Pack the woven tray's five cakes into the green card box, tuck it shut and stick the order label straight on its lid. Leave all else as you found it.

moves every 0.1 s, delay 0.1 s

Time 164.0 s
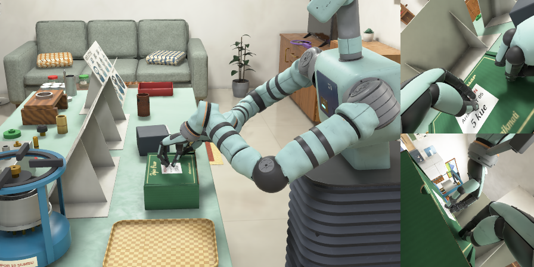C520 R481647605436572473445433450000t507540602i515540604m505537558e551629696 L474645586490599505598510486005t515469605i518452606m503451605e542623521

R502463508t506488502i499511501m500500504 L508466486t499507500i500494500m500495500
R503464514t506483502i498517501 L513471476t496511500i500491500m500492500
R501467518t505479502i498521501e497471519 L514477470t495517500i500485500m500486500
R499469521t502480501i499520501 L514481468t497518500i500484500m500484500
R499470523t500483500i499516500 L513482467
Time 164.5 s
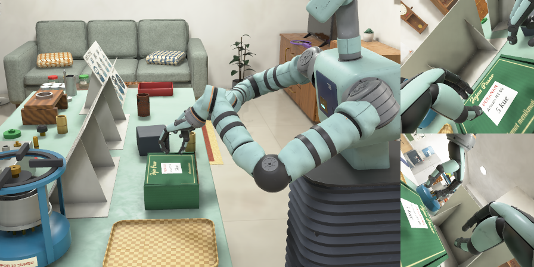C520 R480629612436572473446433450012t512522604i513557605m506537562e549617704 L479631576489599505598511486032t514482604i518438606m503438606e541619513

R500470523 L514481467
R500470523t500494500 L515481467
R500472521i500502500 L515481467
R501483512 L514482467
L514482467
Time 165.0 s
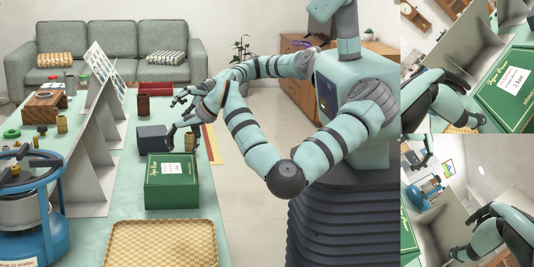C520 R480614624436572473446433450033t512508605i512570605m506537562e552600714 L486621558489599505598512486050t513492604i518430606m503430606e547615497

R500498500 L514482467
L513483469
L509489481
hold
L501498499
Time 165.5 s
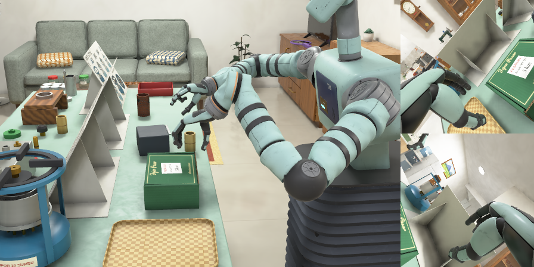C520 R480613624436572473446433450033t512508605i512570605m506537562e553599715 L492614545489599505598511486050t513492604i518430606m503430606e555609485

hold
hold
hold
hold
hold
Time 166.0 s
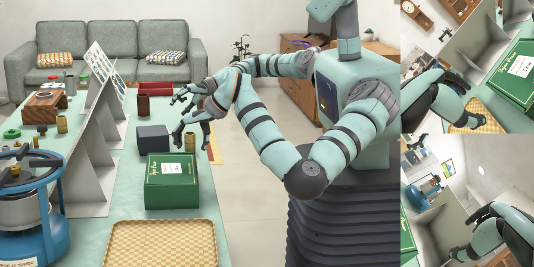C520 R479613624436572473446433450033t512508605i512570605m506537562e553599715 L492614545490599505598511486050t513492604i518430606m503430606e555609484

hold
hold
hold
hold
hold
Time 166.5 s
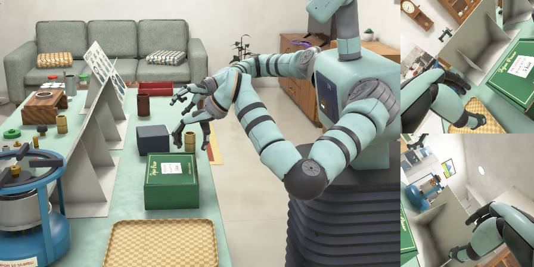C520 R479613624436572473446433450033t512508605i512570605m506537562e553599715 L492614545490599505598511486050t513492604i518430606m503430606e555609484

done
